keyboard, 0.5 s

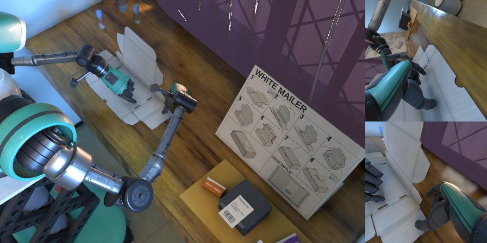R -56 1154 845, -39 91 12, 27 -1 96, 48, tips 15 3 124, 15 90 125, 7 43 74, -9 40 66, -22 39 59. L -213 1169 891, 32 90 29, -67 1 74, 49, tips 13 -3 124, 14 -90 125, 6 -44 73, -9 -41 64, -21 -39 58. Base. Camera 1185, 0 84 55, 100 0 0

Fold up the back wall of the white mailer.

R> a7 s3 e1 L> f6 w2 x1
